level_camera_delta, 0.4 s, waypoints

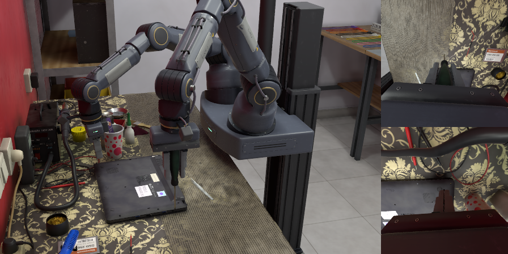R -293 685 1313, 10 99 3, -34 0 94, 0. L -34 553 963, 0 100 0, -97 0 -24, 26. Base. Camera 747, 0 41 91, 100 -1 0

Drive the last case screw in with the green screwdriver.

R514490486504458498500 L500500500500500500474 B500500500
